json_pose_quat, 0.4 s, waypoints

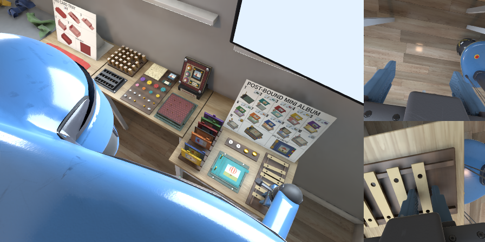R 350 -258 28, -1 0 -100, -100 -1 1, 26. L 258 698 200, 0 0 -100, 0 -100 0, 94. Base. Camera 84 35 938, 40 25 -88, 54 -84 0
{"right": {"position": [0.350, -0.258, 0.028], "rotation": [0.002, 0.712, -0.703, -0.002], "gripper": 0.026}, "left": {"position": [0.258, 0.698, 0.200], "rotation": [0.000, 1.000, 0.000, 0.000], "gripper": 0.094}, "base": [0.000, 0.000, 0.000]}

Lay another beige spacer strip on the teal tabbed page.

{"right": {"gripper": 0.000}}
